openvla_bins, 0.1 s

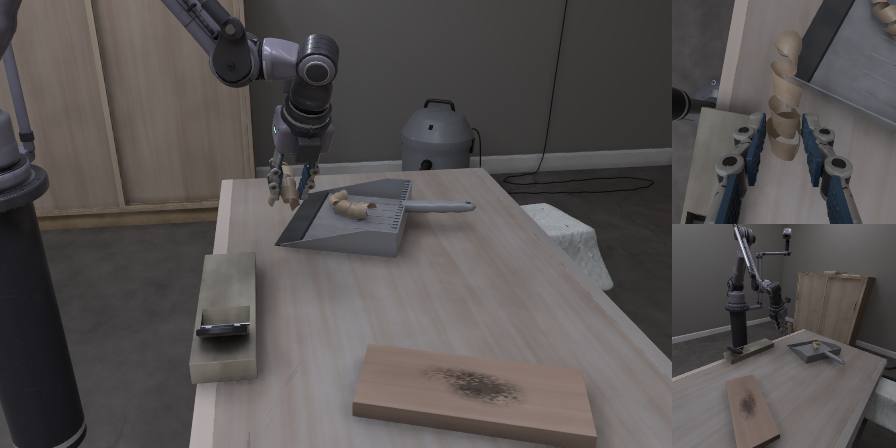R -71 -57 938, -21 62 76, 96 -3 29, 31. Camera 1218, 0 -90 -43

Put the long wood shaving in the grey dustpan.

131 126 135 132 139 137 65
